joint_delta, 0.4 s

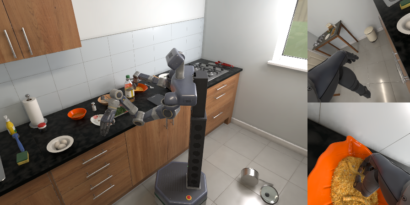R joints 60 70 -60 42 31 -65 42, 553 -663 3, 0 0 -100, 47 -88 0, 0, tips 17 34 106, 19 55 108, 7 43 73, -10 41 65, -22 39 59. L joints -20 64 28 96 -67 -113 19, 497 313 191, 2 -2 -100, -36 -93 1, 96, tips 15 12 123, 21 -106 124, 4 -106 125, -13 -107 122, -28 -104 102. Torso joints 571. Base. Camera 13 1316 982, 14 -86 -50, -99 -14 -4

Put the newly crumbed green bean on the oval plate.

R543479499595506467474499t501505498i501496498m500500496r500500496l501500497 B500500500
